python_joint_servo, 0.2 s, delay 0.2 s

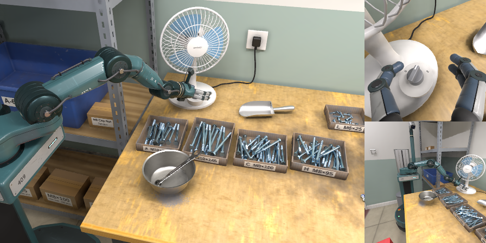R joints -47 -6 72 68 -11 -24 98, 508 605 73, 48 76 -44, 85 -53 0, 74, tips 0 -43 119, 10 46 122, -10 45 122. Torso joints 619. Camera 716 -532 802, -19 77 -61, 97 24 0
arm.servo_j([-0.826, -0.102, 1.260, 1.180, -0.185, -0.426, 1.705])
arm.gripper.move(0.074)
arm.move_thumb(0.000, -0.043, 0.119)
arm.move_index(0.010, 0.046, 0.122)
arm.move_middle(-0.010, 0.045, 0.122)
torso.move(0.619)

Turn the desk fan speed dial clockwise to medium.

arm.servo_j([-0.791, -0.128, 0.976, 1.749, -0.129, -0.707, 1.631])
arm.gripper.move(0.106)
arm.move_thumb(0.000, -0.063, 0.122)
arm.move_index(0.010, 0.063, 0.123)
arm.move_middle(-0.010, 0.063, 0.123)
